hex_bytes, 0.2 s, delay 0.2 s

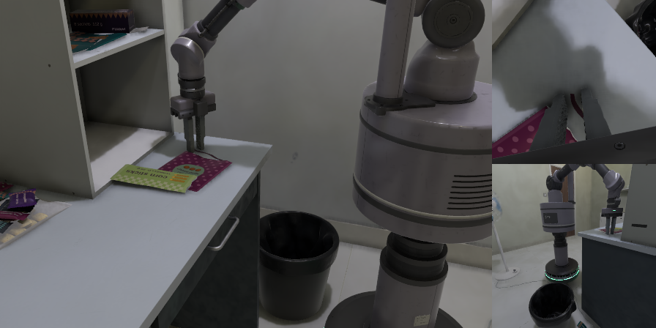R -138 520 1173, 0 100 0, 79 0 62, 20. Camera 1282, 0 44 90, 100 0 0

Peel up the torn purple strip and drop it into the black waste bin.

800800800800800800FFF
